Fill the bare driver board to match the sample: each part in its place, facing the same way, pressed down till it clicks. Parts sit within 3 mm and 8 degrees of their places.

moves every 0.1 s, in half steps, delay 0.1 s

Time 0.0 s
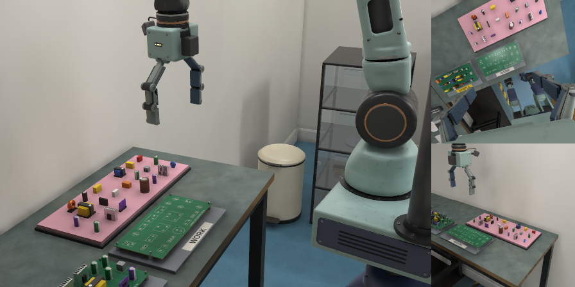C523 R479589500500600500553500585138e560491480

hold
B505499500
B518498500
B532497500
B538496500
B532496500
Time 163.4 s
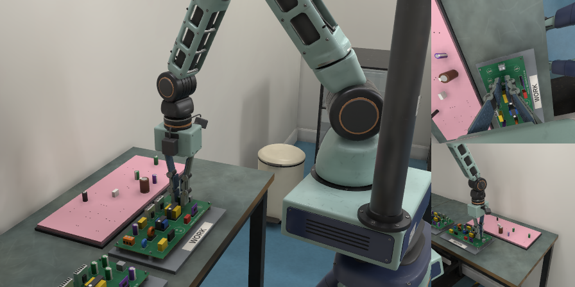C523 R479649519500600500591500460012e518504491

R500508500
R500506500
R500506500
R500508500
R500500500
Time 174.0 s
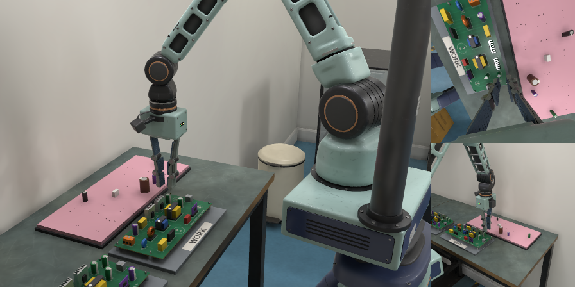C523 R468641531500600500408500540019e527507519

R461502605
R463504603
R473512579
R482520552
R491518525
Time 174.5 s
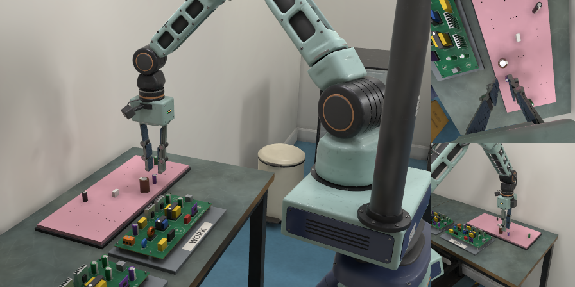C523 R460643553500600499408500540026e524515529

R497512506
hold
R500502498
hold
hold
R500510500
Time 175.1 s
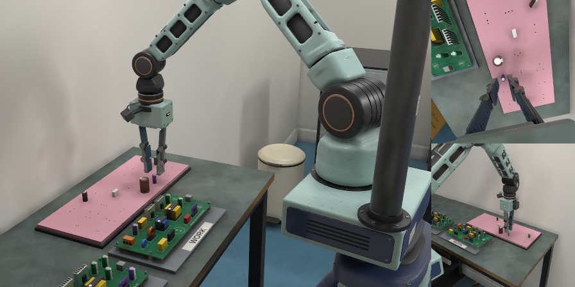C523 R459646555500600500408500540026e522518531

R500520500
R498526500
R498526500
R500520500
R500512500
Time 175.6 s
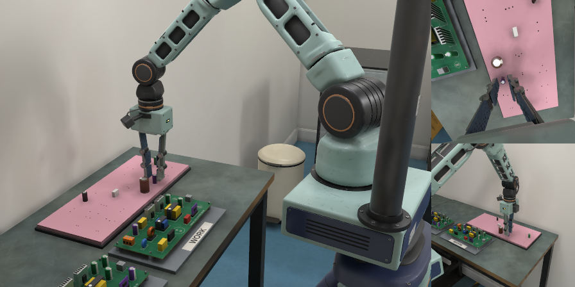C523 R459651555500600500408500540026e520521533

hold
hold
R500500500500500500474
hold
hold
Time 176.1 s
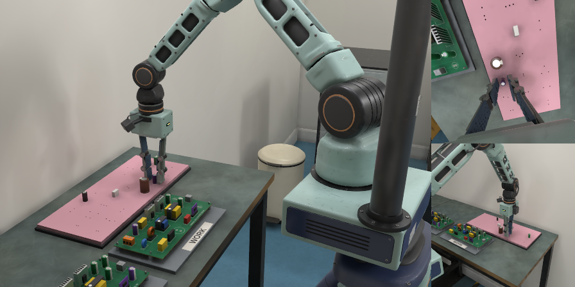C523 R459652554500600500408500540023e520521533

hold
hold
hold
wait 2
R500494500
R502484500
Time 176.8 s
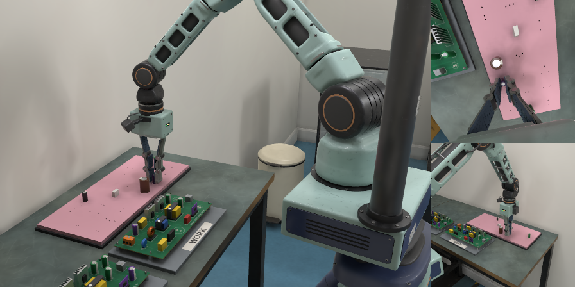C523 R459652554500600500408500540011e520521533

R506468495
R512458485
R530464464
R550478440
R568490420
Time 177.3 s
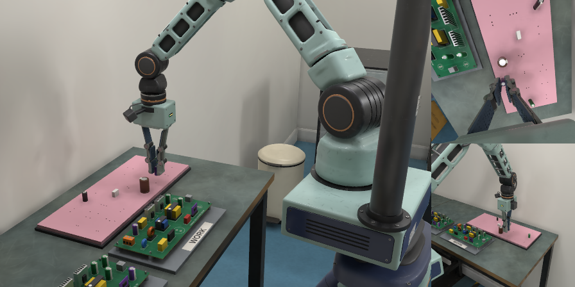C523 R462644551499600500408499540012e524515529

R577496411
R580500405
R577502409
R566502422
R550504442
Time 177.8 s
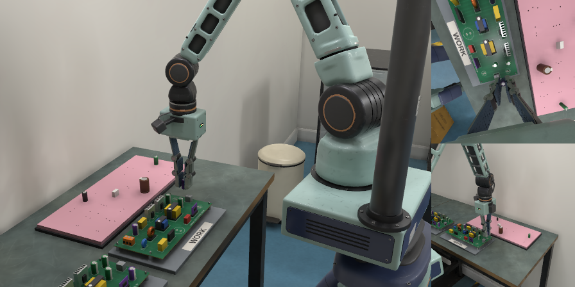C523 R483643527499600501408499540012e534502515

R528512465
R512518485498500498500
R504516496
R500510500
hold
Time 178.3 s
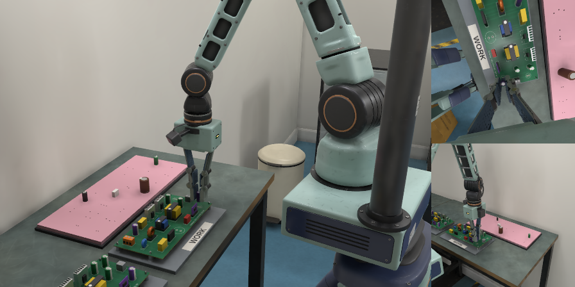C523 R490646518500600500408500540011e535500512

hold
hold
R500502500
R500504500
R500506502
R500508502
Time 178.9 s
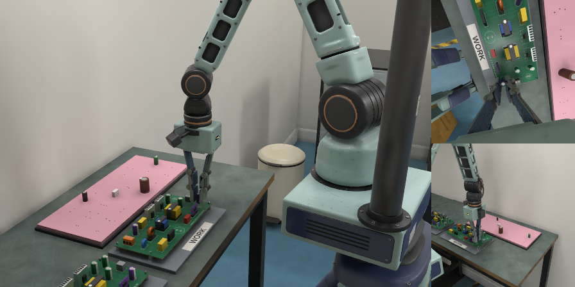C523 R490647518500600500408500540012e534500512

R500508500
R500508500
R500508500
R500508500
R500506500
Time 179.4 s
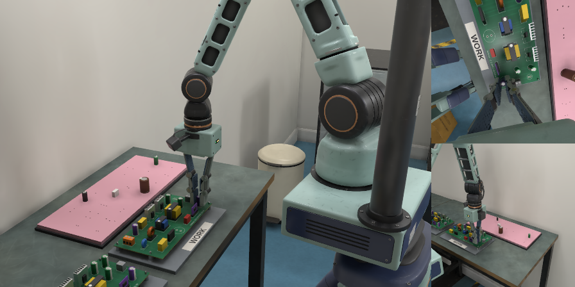C523 R490649518500600500408500540011e532502513

R500506500
R500506500
R500508500
R500510500
R500500500
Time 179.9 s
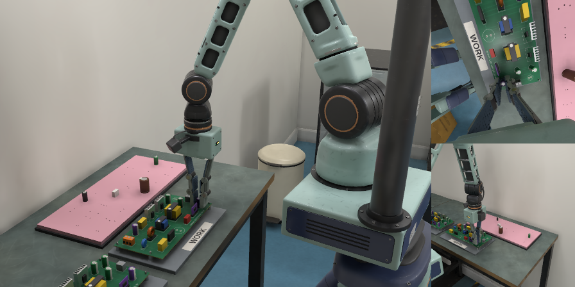C523 R490650518500600500408500540011e531502513

hold
hold
hold
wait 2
R500500500500500500514
R500500500500500500507
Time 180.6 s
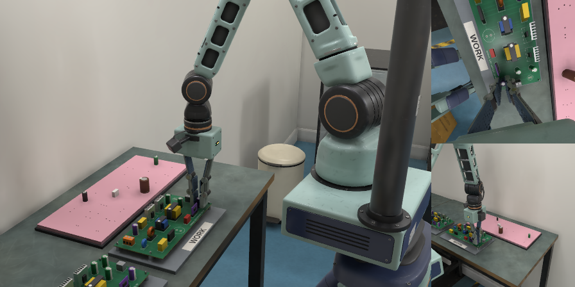C523 R490650518500600500408500540011e532502513

hold
hold
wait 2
R500492500
R500484500
R502472500
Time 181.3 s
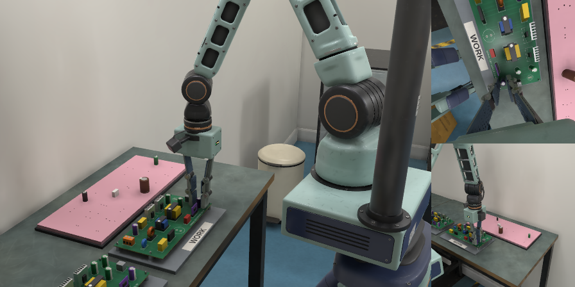C523 R490649518500600500408500540019e532502513

R498464502500502500500
R492472517500512500500
R482488536500524500500
R467498566498544500500
R454500592498564500507
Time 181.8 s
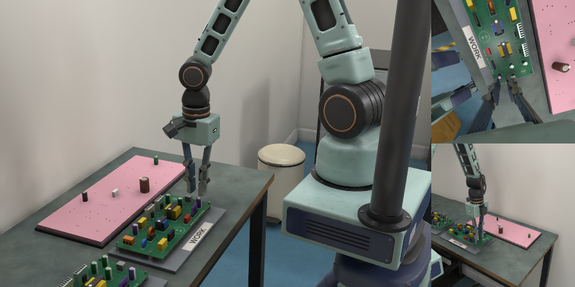C523 R487643524500600500415500552019e536500513

R444500609500576500500
R440498615500578500500
R440498617500580500500
R441500621502582500500
R439500619502582502500
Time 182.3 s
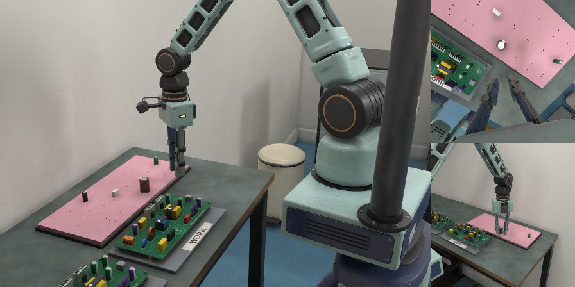C523 R472642555501600499472501596026e524512525

R440502613502578502500
R447508602502570502500
R455514585502558502500
R472512555502538502500
R485510528502520502500
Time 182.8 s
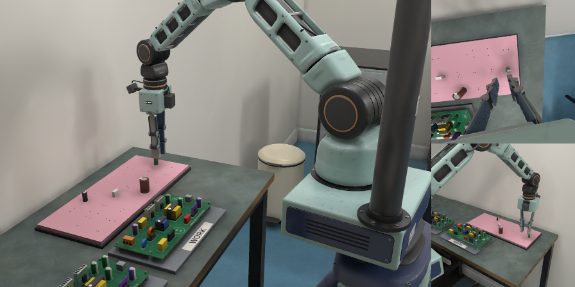C523 R458645582501600499535501594026e513528534

R495506509
hold
hold
hold
R498506500
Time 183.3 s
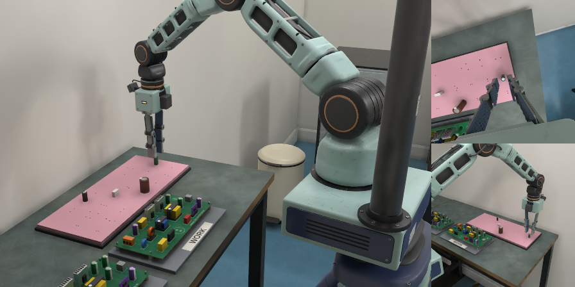C523 R457646584500600500540500592026e513529534

R498514500
R500522500
R502524500
R502518500
R500508500
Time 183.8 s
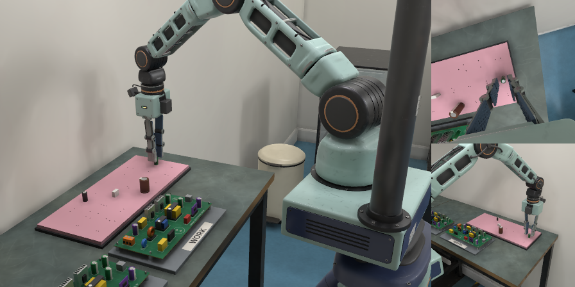C523 R457650584500600500540500592026e512531535

hold
hold
R500500500500500500474
hold
hold
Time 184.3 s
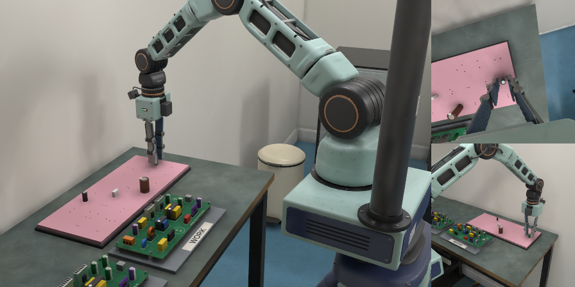C523 R457651584500600500540500592020e512531535

hold
hold
hold
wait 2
R500492500
R500482500500502500500
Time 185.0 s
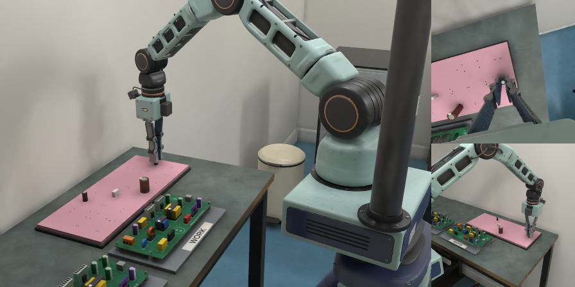C523 R457651584500600500540500592011e512531535

R503468490500510500500
R507462475500520500500
R518472444500544498500
R527488415498568498500
R535496394500584500500
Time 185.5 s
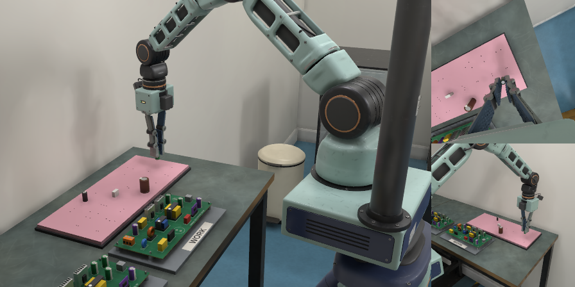C523 R460643575500600500562500579011e513524529

R539498383500594500500
R539500379498598498500
R539502381496598498500
R538502387498592498500
R535500394498586500500
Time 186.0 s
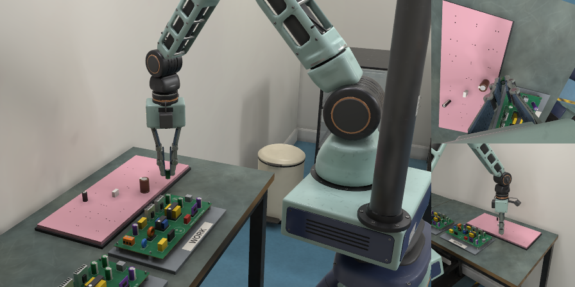C523 R470643544500600500600500502011e516509507

R524504423498564500500
R515510454498538498500
R508512479498520498500
R501508492
R500504500
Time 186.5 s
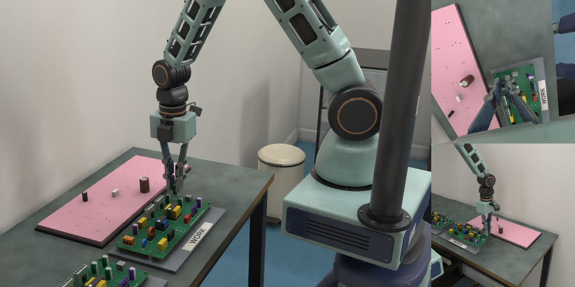C523 R475645529500600500592500460011e518505494

hold
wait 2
R500502500
R500506500
R500508500
R500508500
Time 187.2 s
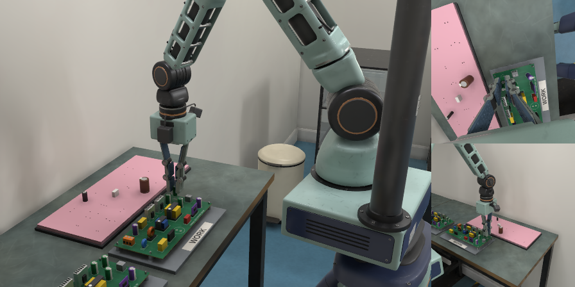C523 R475646529500600500592500460011e517505495

R500506500
R500506500
R500508500
R500508500
R500506500
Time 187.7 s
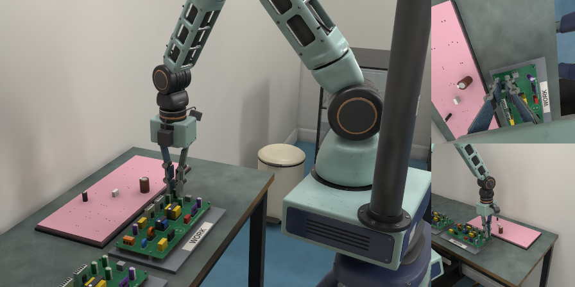C523 R475648529500600500592500460011e516506495

R500506500
R500508500
R500510500
R500500500
hold
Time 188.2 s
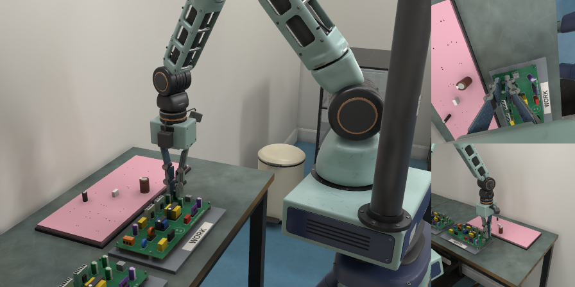C523 R475648529500600500592500460011e515507495

hold
hold
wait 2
R500500500500500500514
R500500500500500500507
hold
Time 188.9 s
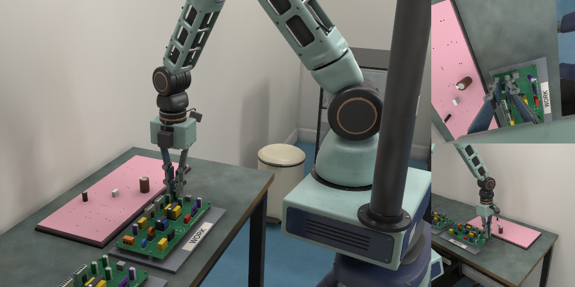C523 R475648529500600500592500460019e515507495

hold
hold
hold
R500494500
R500486500
R500476500
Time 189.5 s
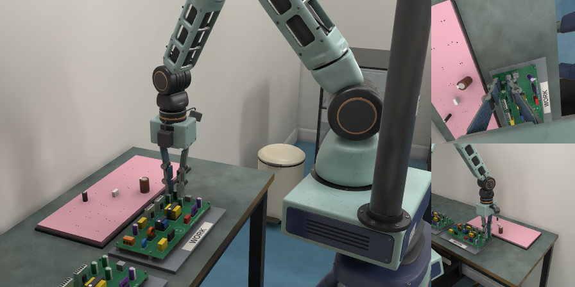C523 R475647529500600500592500460019e516506495

R496470502
R485476510
R468488522
R446496536
R429498548500500500519
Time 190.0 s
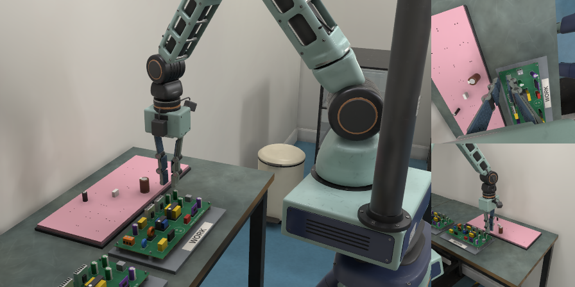C523 R468642534500600500592500460019e515507495

R429502548
R436502543
R455502529
R475502515
hold
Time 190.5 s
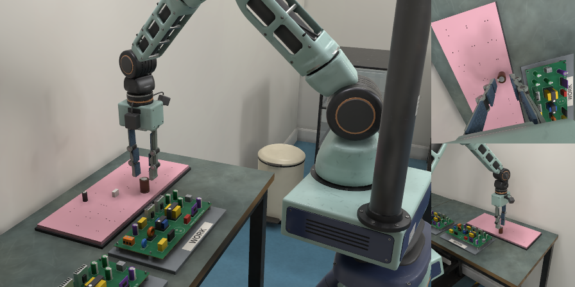C523 R454643543500600500592500460038e506515500

hold
hold
R500506500
R498514502
R500520502
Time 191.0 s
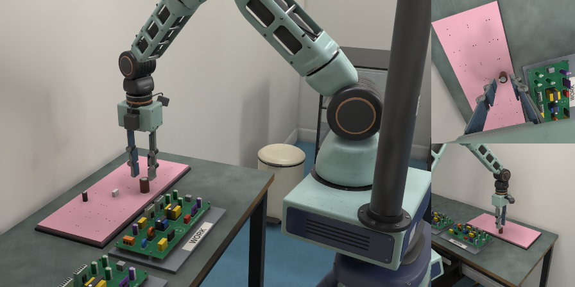C523 R454644543500600500592500460038e506516501

R500520500
R500516500
R500508500
R500504500
hold
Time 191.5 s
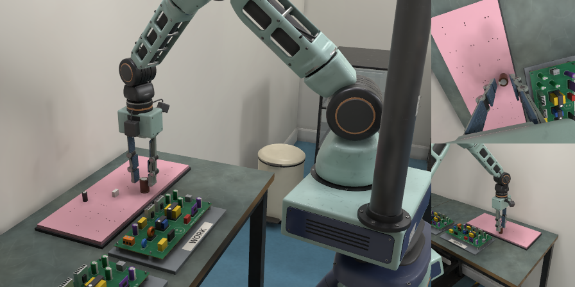C523 R454647543500600500592500460038e504518501

hold
R500500500500500500462
hold
hold
hold
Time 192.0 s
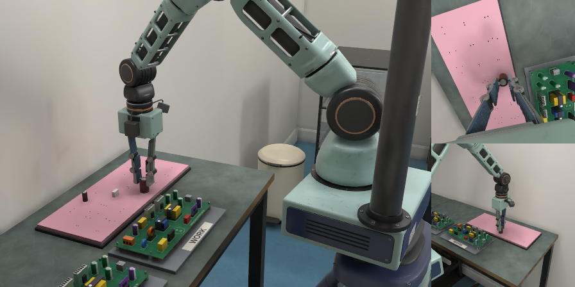C523 R454648543500600500592500460024e504518501

hold
hold
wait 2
R500492502
R500482500
R502464496500494500500
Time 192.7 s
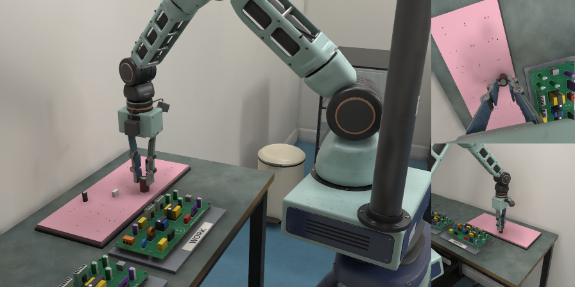C523 R454646543500600500592500460023e505517501

R505452489500482500500
R512450477500460500500
R520456464500438498500
R523472457500422498500
R525490453500414498500
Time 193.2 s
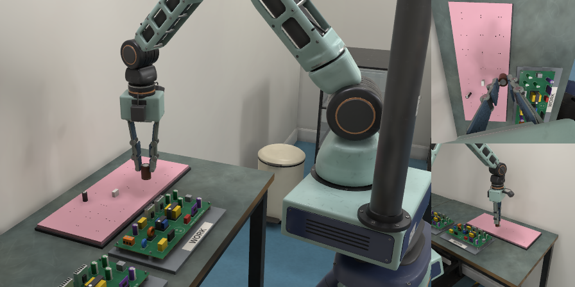C523 R457635537500600500600500496023e512509499

R525500451500410498500
R527500449500410500500
R527500449500410500500
R525500449500410500500
R525500451500410498500
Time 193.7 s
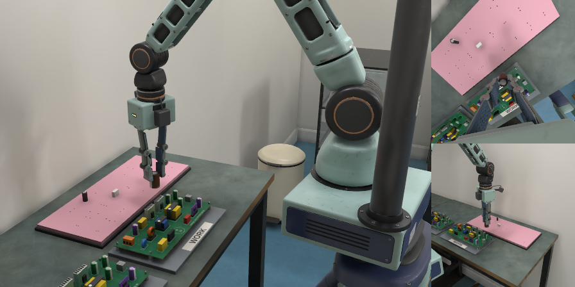C523 R464634523500600500568500573023e522503498

R527500449500410498500
R527500449500410500500
R525500449500410500500
R527500449500408498500
R525502451500410498500
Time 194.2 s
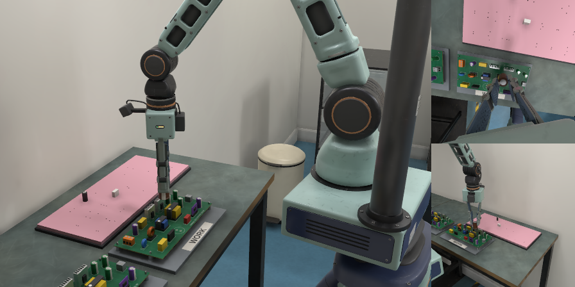C523 R471634509500600500488500599023e529499497

R525500451500410500500
R525502449500412500500
R525508453500416500500
R522516459500426498500
R515526470500446498500
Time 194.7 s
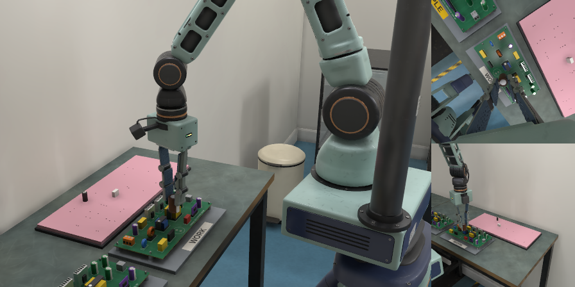C523 R478636495500600500415500553023e533497496

R508534481500468500500
R503528492498486500500
R502516498
hold
hold
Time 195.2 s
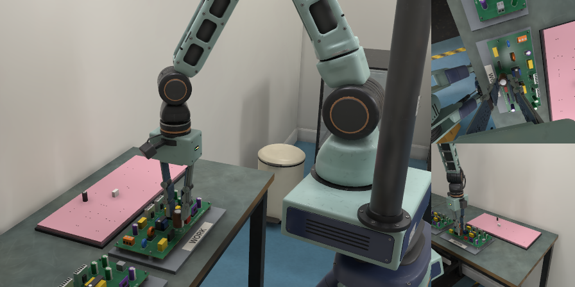C523 R480642492500600499408500540023e529499498

hold
R500502502
R500506502502500500500
R500508502
R500508500
R500508500
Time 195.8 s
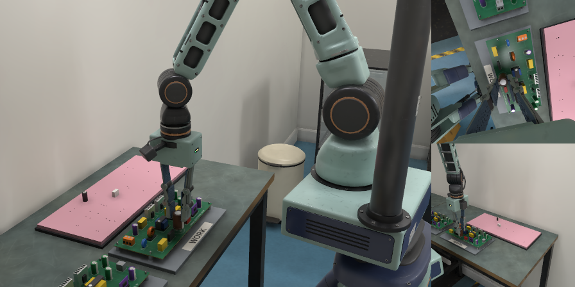C523 R480643493500600500408500540023e528499498

R500508500
R500508500
R500506500
R500506500
R500506500
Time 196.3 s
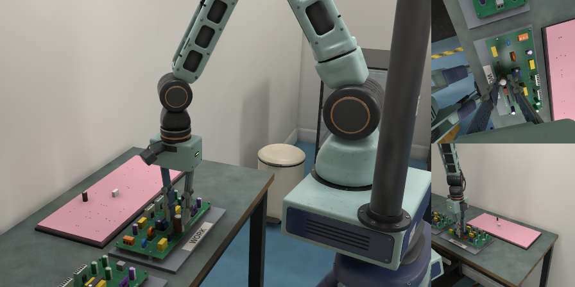C523 R480645493500600500408500540023e526500498

R500508500
R500510500
R500500500
hold
hold
hold
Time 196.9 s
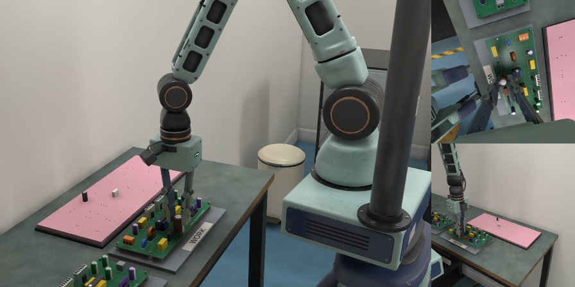C523 R480645493500600500408500540023e526500498

hold
hold
R500500500500500500515
R500500500500500500507
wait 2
R500496500
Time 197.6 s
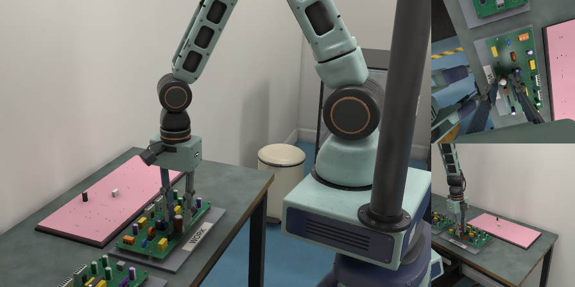C523 R480645493500600500408500540031e526500498

R500490500
R500474500
R500448500
R500426500500500500540
R502410500500500500540
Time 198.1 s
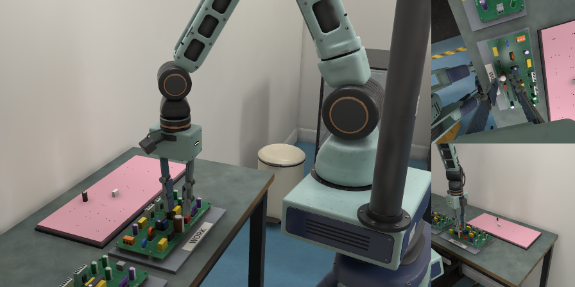C523 R480637493500600500408500540031e532498497

R500410500500500500540
R502420500500500498540
R500438498498500498540
R500466498498500498540
R500486500500500500540
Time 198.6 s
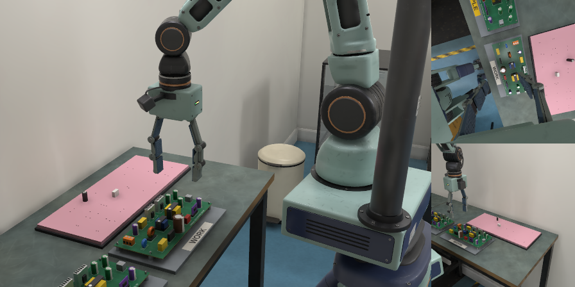C523 R480616493500600500408500540094e549491490

R498496502500500500540
R500500500500500500530
hold
R500500500
hold
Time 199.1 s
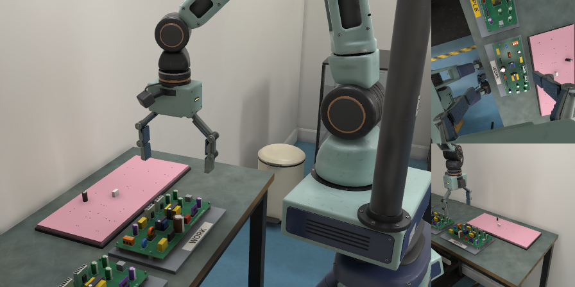C523 R480615493500600500408500540138e550491489

hold
hold
hold
hold
hold
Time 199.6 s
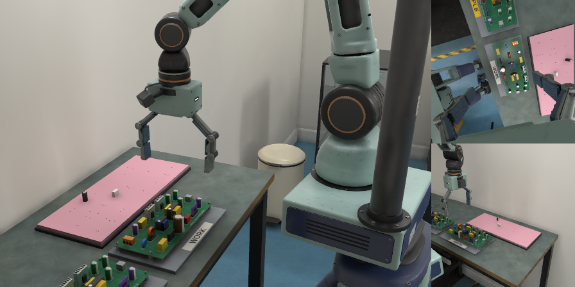C523 R480615493500600500408500540138e550491490

hold
hold
hold
hold
hold
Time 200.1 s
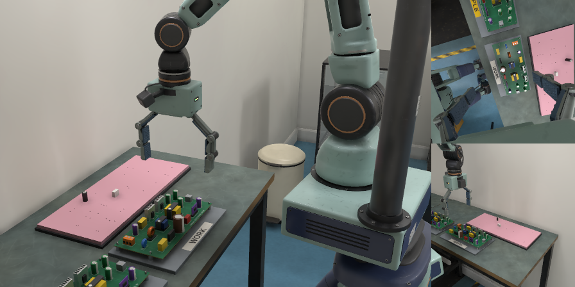C523 R480615493500600500408500540138e550491490

done
